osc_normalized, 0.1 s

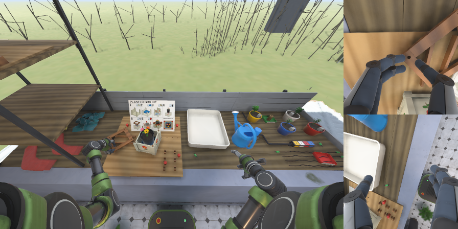R 372 -389 255, 37 -18 -91, -91 -29 -31, 124, tips 0 -71 145, 12 70 147, -12 70 147. L 551 478 67, 13 -2 -99, 99 -11 13, 21, tips 0 40 146, 12 1 141, -12 4 137. Base. Head 0 46. Camera 113 1 928, 70 0 -72, 0 -100 0

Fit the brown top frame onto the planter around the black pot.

[0.000, 0.000, 0.000, 0.000, 0.000, 0.000, -0.96, 0.000, 0.000, 0.000, 0.000, 0.000, 0.000, 0.000, 0.000, 0.000, 0.000, 0.000, 0.000, 0.000, 0.000, 0.000, 0.36, 0.000, 0.000, 0.000, 0.000, 0.000, 0.000, 0.000, 0.000, 0.000, 0.000, 0.000, 0.000, 0.000, 0.000]
